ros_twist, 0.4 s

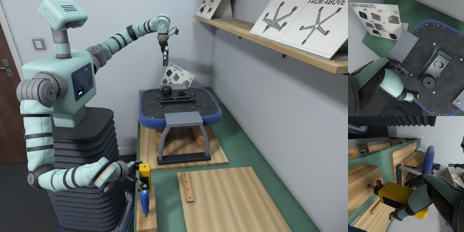R 443 -333 171, 72 15 -67, -21 98 0, 72, tips 13 -3 105, 20 82 106, 5 82 105. L 440 268 453, 6 -67 -74, 7 -73 68, 52, tips 12 -7 104, 18 -72 105, 3 -71 105. Base. Camera 615 -918 767, -9 87 -48, 99 11 0

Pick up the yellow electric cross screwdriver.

right_twist: {linear: {x: 0.000, y: 0.000, z: 0.000}, angular: {x: 0.00, y: 0.00, z: 0.00}}
right_gripper: {position: 0.036}
right_thumb: {thumb_x: -0.001, thumb_y: 0.059, thumb_z: 0.000}
right_index: {index_x: -0.004, index_y: -0.039, index_z: 0.003}
right_middle: {middle_x: -0.005, middle_y: -0.035, middle_z: 0.002}
left_twist: {linear: {x: 0.000, y: 0.000, z: 0.000}, angular: {x: 0.00, y: 0.00, z: 0.00}}
left_gripper: {position: 0.052}
left_thumb: {thumb_x: 0.000, thumb_y: 0.000, thumb_z: 0.000}
left_index: {index_x: 0.000, index_y: 0.000, index_z: 0.000}
left_middle: {middle_x: 0.000, middle_y: 0.000, middle_z: 0.000}
cmd_vel: {linear: {x: 0.000, y: 0.000}, angular: {z: 0.000}}
